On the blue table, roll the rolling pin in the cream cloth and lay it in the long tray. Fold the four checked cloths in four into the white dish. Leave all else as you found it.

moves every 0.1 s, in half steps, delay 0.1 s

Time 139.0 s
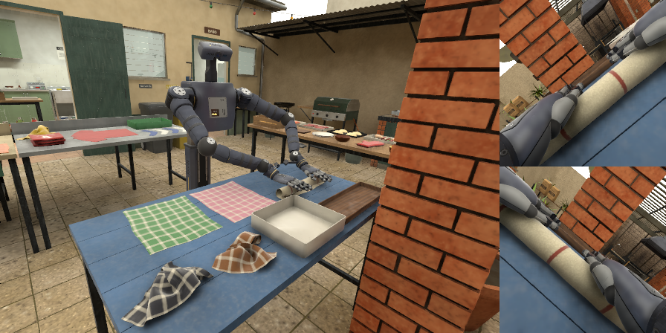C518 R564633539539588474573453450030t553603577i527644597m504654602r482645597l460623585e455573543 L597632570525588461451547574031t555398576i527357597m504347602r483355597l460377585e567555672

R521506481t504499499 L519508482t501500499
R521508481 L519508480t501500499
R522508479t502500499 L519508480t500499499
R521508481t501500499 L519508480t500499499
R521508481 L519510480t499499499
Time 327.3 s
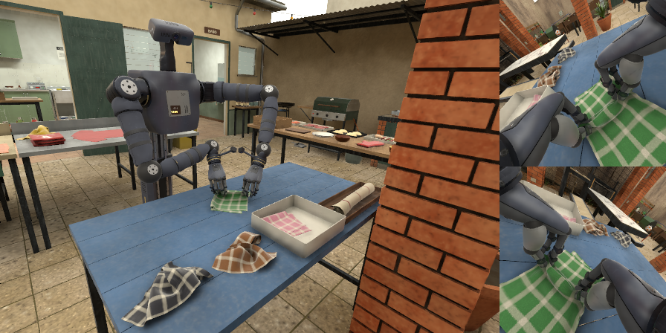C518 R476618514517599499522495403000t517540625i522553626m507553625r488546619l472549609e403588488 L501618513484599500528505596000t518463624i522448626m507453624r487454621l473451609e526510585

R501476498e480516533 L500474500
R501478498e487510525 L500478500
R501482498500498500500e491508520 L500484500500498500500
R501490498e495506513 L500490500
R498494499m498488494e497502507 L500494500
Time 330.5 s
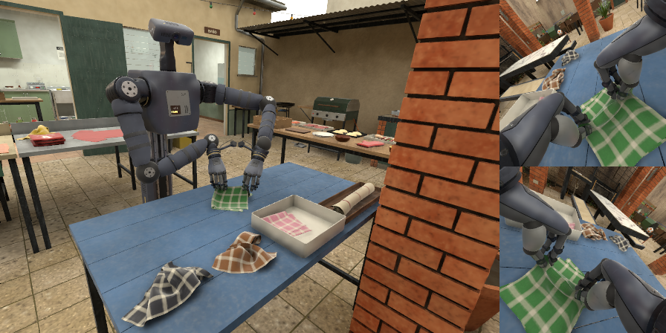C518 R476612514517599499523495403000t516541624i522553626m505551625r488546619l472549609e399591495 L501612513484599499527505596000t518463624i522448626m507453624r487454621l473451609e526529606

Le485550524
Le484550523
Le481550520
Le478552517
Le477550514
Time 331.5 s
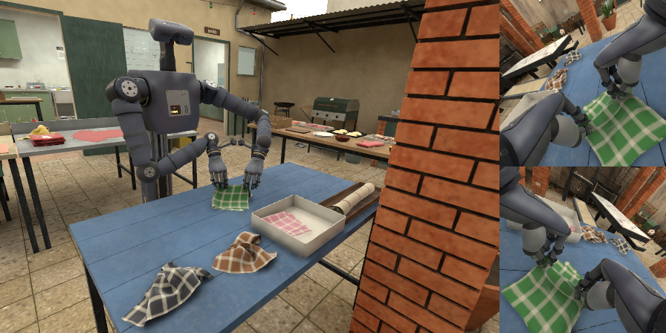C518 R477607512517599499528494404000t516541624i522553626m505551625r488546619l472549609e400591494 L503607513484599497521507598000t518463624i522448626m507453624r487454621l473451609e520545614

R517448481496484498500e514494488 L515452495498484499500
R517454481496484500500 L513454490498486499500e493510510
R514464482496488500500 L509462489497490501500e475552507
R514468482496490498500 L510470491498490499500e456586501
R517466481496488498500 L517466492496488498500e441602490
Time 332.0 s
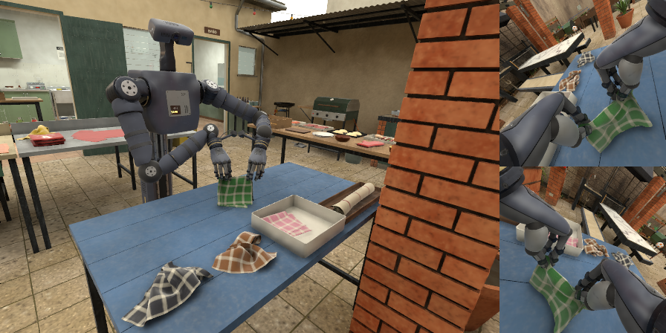C518 R481597507518598498539491408000t516541624i522553626m505551625r488546619l472549609e404588490 L506596510485599493511508599000t518463624i522448626m507453624r487454621l473451609e515554617

R523462477496484498500 L521462492496484498500e433602474
R527462472496484498500 L526462489496482498500e438586463
R528462469494484498500 L528462486494482498500e449564457
R533462468493482497500 L529462484494482498500e460546455
R535462469493484497500 L531462483493482497500e468536452
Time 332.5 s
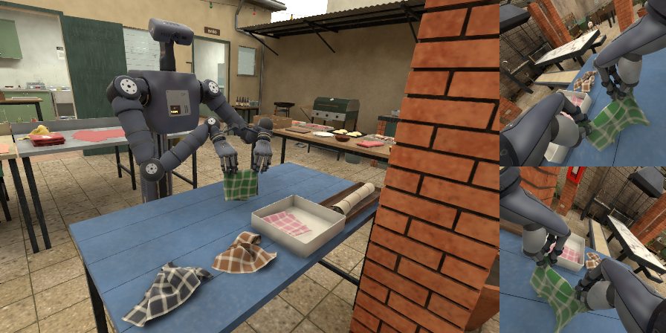C518 R489586499520598496553486416000t516541624i522553626m505551625r488546619l472549609e409583482 L513586507487598486494513599000t517463624i522448626m507453624r487454621l473451609e500575607

R537464468493484497500 L533464484493482495500e473528452
R540466467493482497500 L534464482493484495500e477518451
R543470466493482495500 L535468478493484497500e484512452
R543474464493484495500 L537472479493482497500e486510455
R543478464493484497500 L537476479493482495500e487506458
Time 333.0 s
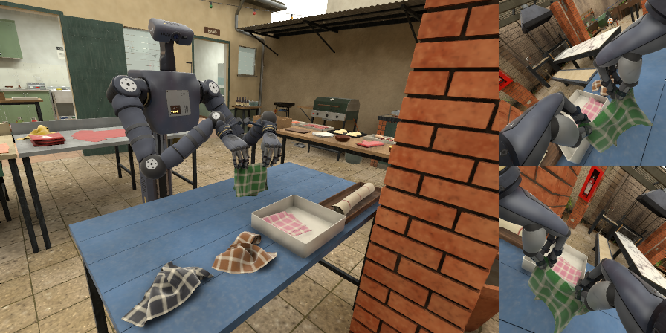C518 R501577490524597493565479427000t516541624i522553626m505551625r488546619l472549609e414577474 L523577501493597478479520596000t517462624i522448626m507453624r487454621l473451609e494580594

R543482464493484497500 L536482476493484495500e489504460
R543488464493484495500 L537490474493486497500e491502466
R543496464493486495500 L537496474493486495500
R543498464495490496500 L537498474493488495500
R543500466495492496500 L535500474495490496500
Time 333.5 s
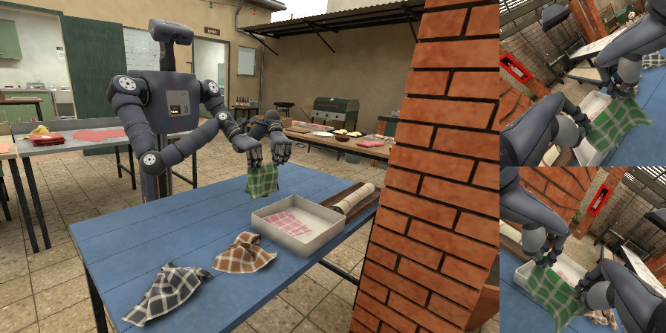C518 R514574478528596490574472438000t516541624i522553626m505551625r488546619l472549609e416571468 L534575493500596471466527590000t517462624i522448626m507453624r487454621l473451609e492580586

R543500464493492495500 L538500473495492496500
R542502463494490493500 L538500471493492495500
R542500461494490493500 L539500469494490493500e511488485
R544500462495492496500 L539500469494490493500
R544502462495492496500 L541500470493492495500
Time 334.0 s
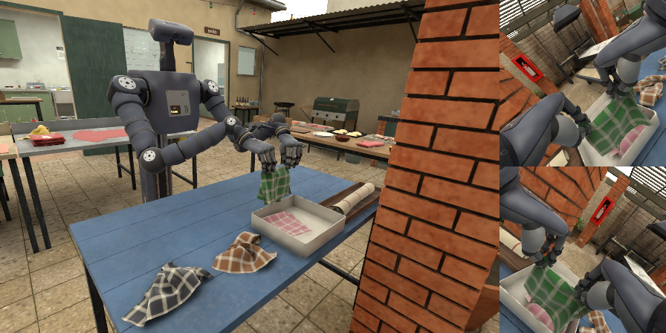C518 R525575469532594488577466446000t516541624i522553626m505551625r488546619l472549609e419567465 L544575486507594467461533586000t517462624i522448626m507453624r487454621l473451609e495577580

R546502463494492493500 L540502467493492495500
R547502461494492493500 L541502465493490495500
R544502462493492495500 L541504465495490496500
R541502465495492496500 L537504470495492496500
R533502473497494497500e514480493 L531502474495494496500
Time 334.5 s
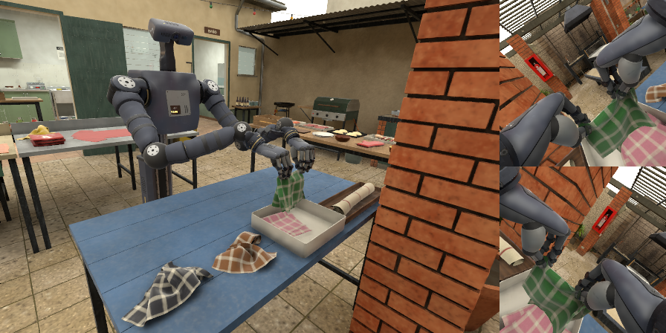C518 R538576458537592486579461454000t516541624i522553626m505551625r488546619l472549609e423562464 L556576476513592463456539581000t517462624i522448626m507453624r487454621l473451609e496572572

R523502482497496497500 L522502483497496497500
R514502488497498497500 L512500488
R507500494 L505500493499498497500
hold
R500498500
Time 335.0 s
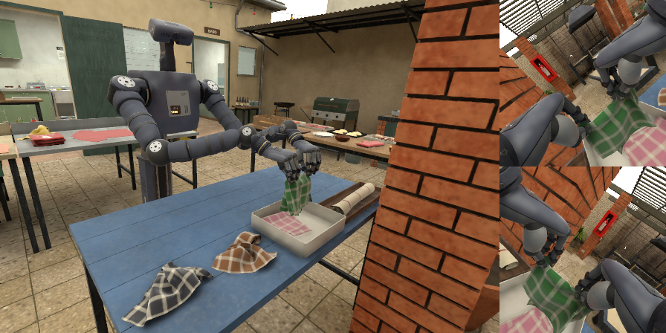C518 R542576455539591485580458456000t516541624i522553626m505551625r488546619l472549609e425560463 L559576473516591462455541579000t517462624i522448626m507453624r487454621l473451609e497571569

hold
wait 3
R503500499 L503500499
R506500496 L507500494498500499500
R511500489498498499500 L512500488
R516502483497500497500 L518500484496500498500
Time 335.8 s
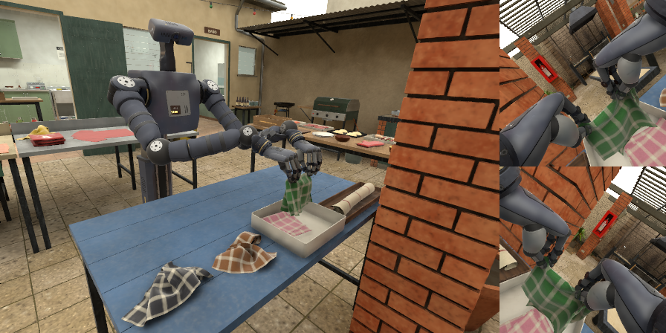C518 R543576454540591485580458457000t516541624i522553626m505551625r488546619l472549609e426559463 L561576472516591461455542579000t517462624i522448626m507453624r487454621l473451609e497570568

R522506479497500497500 L522504479497500497500
R527506477495500496500 L525508476496500494500
R529508473496500494500 L529508473495500496500
R526512474496500494500 L528510475495500496500
R525512476495500496500 L525512476496500494500
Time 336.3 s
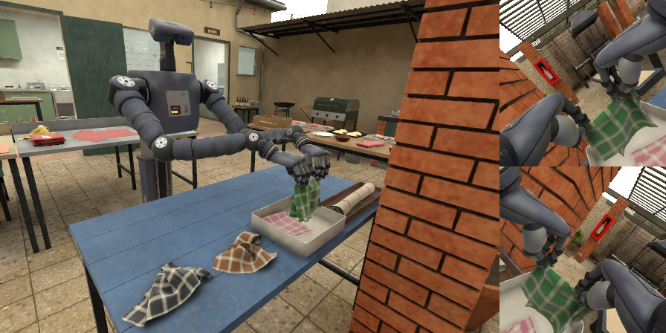C518 R550578447543588482578453458000t516541624i522553626m505551625r488546619l472549609e430556465 L568578465519589458457546577000t517462624i522448626m507453624r487454621l473451609e499564563

R525512476495502496500 L524514475495500496500
R523514477494502493500 L524514475495500496500
R523518477494500493500 L524516475494500493500
R524522475495500496500 L524522475494500493500
R524524473495500496500e529470519 L524526475495500496500
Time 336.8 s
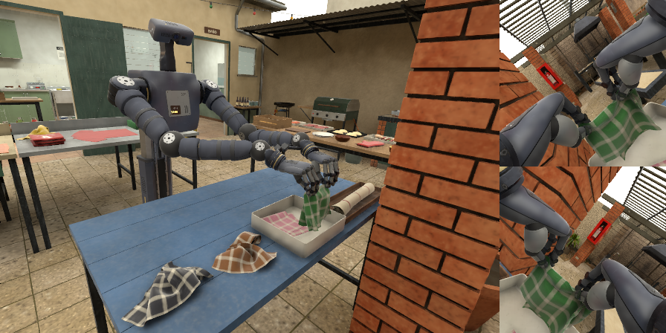C518 R557583440547585477575448460000t516541624i522553626m505551625r488546619l472549609e436552470 L575583457523586454460552575000t517462624i522448626m507453624r487454621l473451609e502556556

R519528480494500493500e527472518 L519528480495500496500
R512530488494500493500e524480521 L514530488496498494500
R500532500498500499500e510496513 L500532500499498497500
R491530511503500503500e496508498 L489532511502500501500
R482530516505500504500e485516485 L484532517505500504500
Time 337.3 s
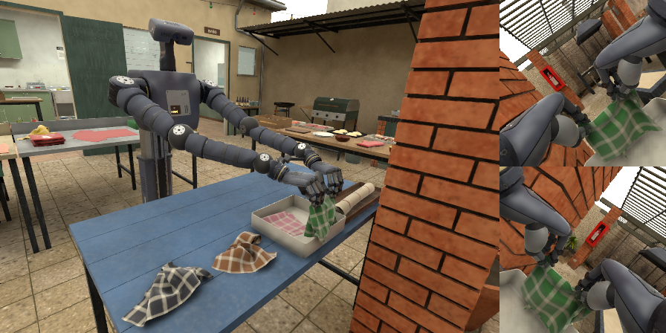C518 R559591438549584476574445461000t516541624i522553626m505551625r488546619l472549609e441548473 L577591455525584452460554574000t517462624i522448626m507453624r487454621l473451609e502551552

R479528519506500507500e479518482 L482526521506500507500
R477524523508500508500e477520482 L477522523508500508500
R476520525508500508500 L475520524508500508500
R476518525508500508500 L476518525508500508500
R477520523508500508500 L479520524508500508500
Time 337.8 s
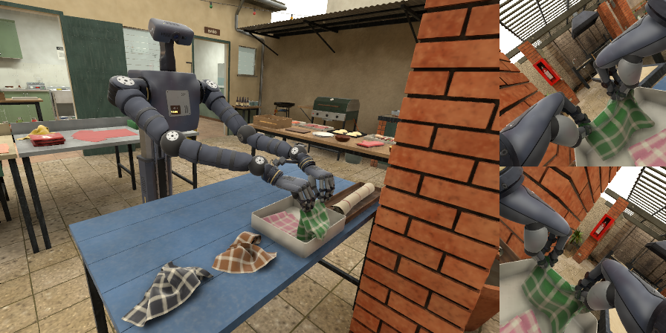C518 R553598444543588481577453458000t516541624i522553626m505551625r488546619l472549609e434554469 L571598462519589458457546577000t517462624i522448626m507453624r487454621l473451609e499562559

R478524521508500508500 L480522522508500508500
R480524522509500508500 L480524522507500509500
R481526520509500510500 L480526522507500509500
R481526520507500509500 L481526520508500508500e499516519
R481524520508500508500 L481526520508502508500
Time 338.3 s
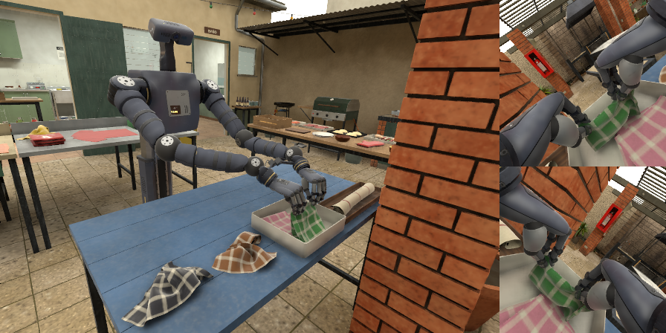C518 R547605450536593488581463454000t516542624i522553626m505551625r488546619l472549609e431557467 L565605468512593465453537580000t517462624i522448626m507453624r487454621l473451609e497567565

R481526520508500508500 L481526520508502508500
R481526520508500508500 L481528520509500508500
R481526520509500508500 L481526520509500510500
R481526518509500510500 L481526520509500510500
R481526520509500510500 L481526520509500508500
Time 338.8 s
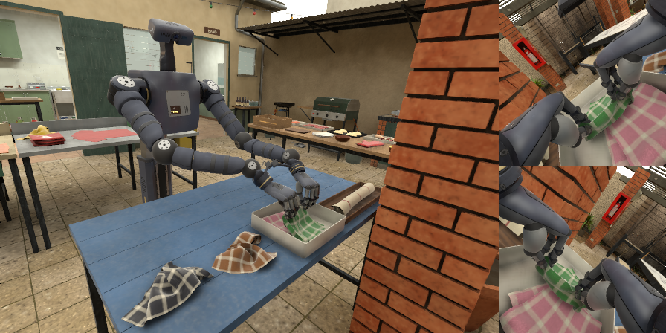C518 R542613456528596496583473452000t516542624i522553626m505551625r488546619l472549609e428560467 L560613474504596472451526583000t517462624i522448626m507453624r487454621l473451609e495571568

R481526520509500508500 L481526518509500508500
R482526516508500508500e494502498 L481528518507500509500
R486524513506500507500 L485524515506500507500
R489520511505500504500 L489520511505500504500
R494514508503500503500 L493514506
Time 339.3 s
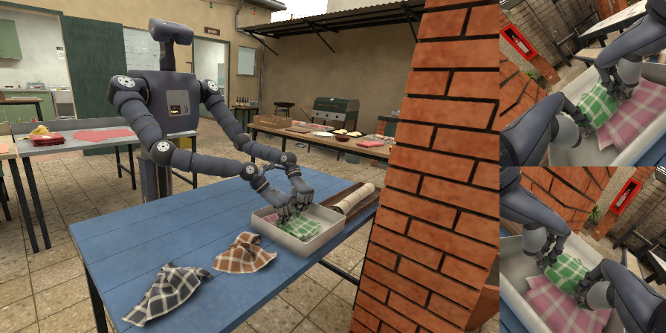C518 R537620461522597502585482450000t516542624i522553626m505551625r488546619l472549609e426562468 L555620479498598479450517585000t517462624i522448626m507453624r487454621l473451609e494573570

R496508505 L496508505
hold
hold
L500500500
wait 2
Rt503531483i497481491m500494496r500504501l499504501 Lt502469484i497520490m498506496r500496501l499496500
Rt500508495i499499498m499507500r500510502l498512501 Lt500490495i499499499m498492500r499485502l498486501
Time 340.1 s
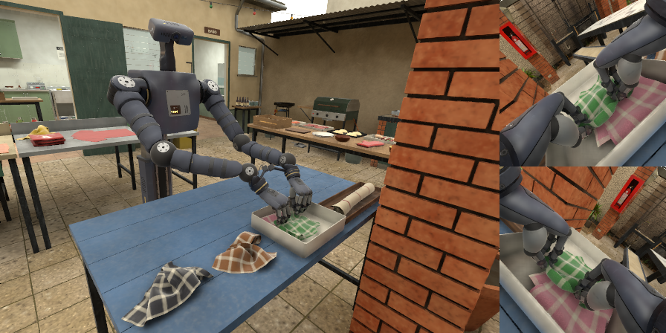C518 R537620461521598502585483450000t516542624i523553626m505552625r488547619l472550610e426562468 L554621479498598479450517585000t517462624i522448626m506453624r487453622l472450609e493574571

Rt499484500i499515500m499519501r499520502l499524501 L500500500502500501500t498512500i499484500m498479502r498474502l499480501
Rt499477501i498520500m499516501r499522501l500518500 Lt498519501i499481500m499476502r501483500l501480500
R501500498502500501500t500476501i499519499m500515500l501510499 L501498498t498522502i499481499m499481501r502492498
Rt500489500i499508499m500507500r500508500l502506499 L501498498502500501500t500510501i500491499m499492500r501495498l501493499
Rt500498500m500503500 Lt500502500i500498499
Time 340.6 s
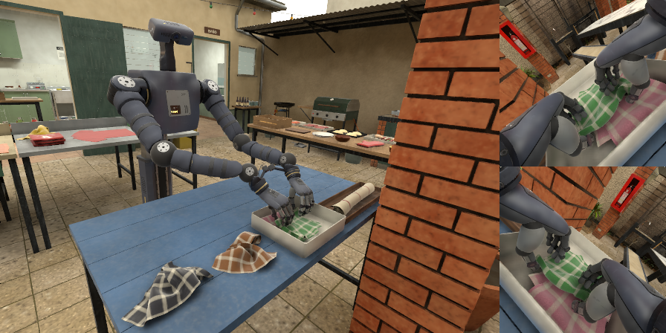C518 R537620461521598503585483450038t515520624i521574625m504573625r487572621l472573610e427562468 L555620479497598480450516585039t515481624i521426625m504426625r488430622l472426610e494573570

R500498500i500499500l501503499 L500498500501500503500
R501496498501500503500 L500498500r500499500
L501498498502500501500
R501498498502500501500 L501498498
hold
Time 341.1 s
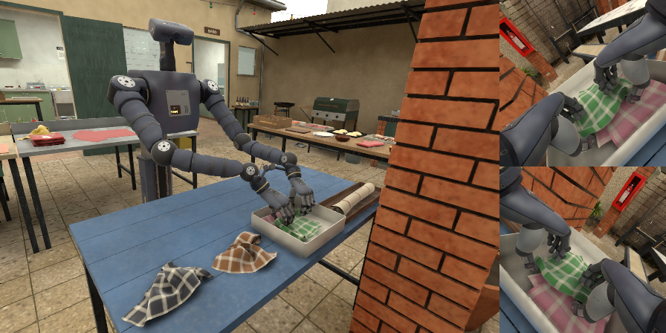C518 R537620461520598504585485450037t515521624i521573625m504573625r487573621l473576609e427561468 L555620479496598481449514585038t515480624i521427625m504426625r487427621l473424609e494572569

L500498500502500501500
R500498500501500503500
hold
L500500500
hold
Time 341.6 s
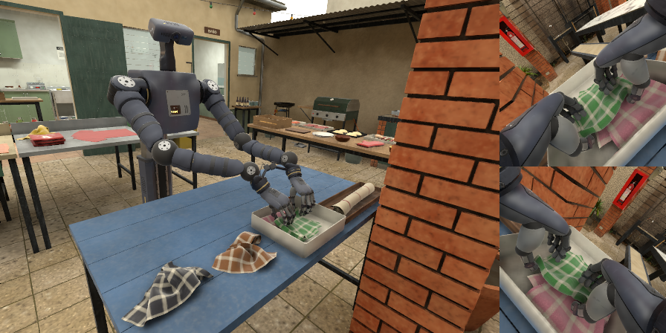C518 R537620461519598505585486450037t515521624i521573625m504573625r487573621l473576609e428561468 L555620479496598482449513585038t515480624i521427625m504426625r487427621l473424609e495572569

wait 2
R500498500 L500498500
R498494499 L500494500
R498490499 L499490502
R498486499 L499486502
R498480499 L501480503
R498476499 L501476503
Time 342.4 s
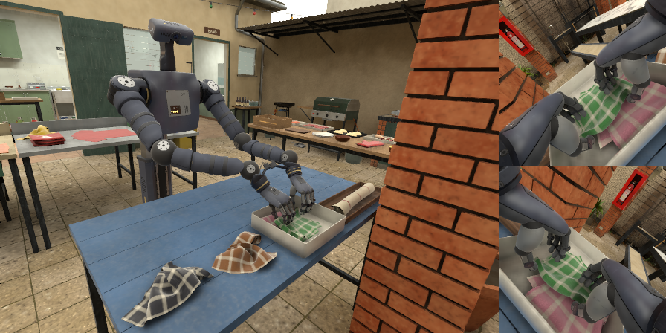C518 R537617461519598505585486450037t515521624i521573625m504573625r487573621l473576609e427560466 L555617479496598482449513585038t515480624i521427625m504426625r487427621l473424609e495572570

R499474502 L499474502
R497474501 L499474502
R498476499 L501474503499500502500
R498476499501500498500 L501476503
R499478502 L500478500
